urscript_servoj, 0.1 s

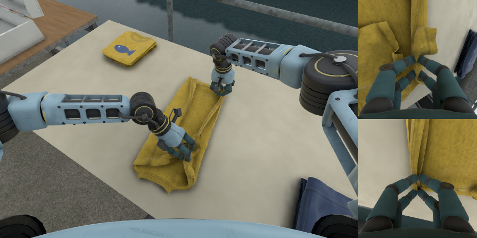R joints 87 15 -113 51 -91 72 151, 617 -186 31, 10 -20 -97, 39 91 -15, 0, tips 19 -5 132, 19 10 132, -19 6 132, -19 -8 133. L joints 73 36 -100 112 -85 49 -45, 329 -28 46, -23 -54 -81, -32 -75 58, 0, tips 19 5 132, 19 -11 131, -19 -9 133, -19 7 133. Torso joints 686. Base. Head 0 57. Camera 124 0 573, 54 0 -84, 0 -100 0
servoj([1.5103, 0.2565, -1.9705, 0.8844, -1.5838, 1.2565, 2.6362]) # right
rq_move(255) # right
set_thumb([0.019, -0.005, 0.132]) # right
set_index([0.019, 0.010, 0.132]) # right
set_middle([-0.019, 0.006, 0.132]) # right
set_ring([-0.019, -0.008, 0.133]) # right
servoj([1.2820, 0.6324, -1.7437, 1.9602, -1.4876, 0.8579, -0.7898]) # left
rq_move(255) # left
set_thumb([0.019, 0.005, 0.132]) # left
set_index([0.019, -0.011, 0.131]) # left
set_middle([-0.019, -0.009, 0.133]) # left
set_ring([-0.019, 0.007, 0.133]) # left
set_torso([0.686])
set_base([0.000, 0.000, 0.0000])
set_head([-0.0008, 0.9988])

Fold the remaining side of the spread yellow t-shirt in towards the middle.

servoj([1.5103, 0.2641, -1.9696, 0.8976, -1.5870, 1.2440, 2.6447]) # right
set_thumb([0.019, 0.019, 0.116]) # right
set_index([0.019, -0.025, 0.108]) # right
set_middle([-0.019, -0.029, 0.107]) # right
set_ring([-0.019, 0.029, 0.107]) # right
servoj([1.2926, 0.6330, -1.7489, 1.9635, -1.4985, 0.8685, -0.7769]) # left
set_thumb([0.019, -0.018, 0.117]) # left
set_index([0.019, 0.023, 0.110]) # left
set_middle([-0.019, 0.027, 0.108]) # left
set_ring([-0.019, -0.029, 0.107]) # left
set_base([0.000, 0.000, 0.0002])
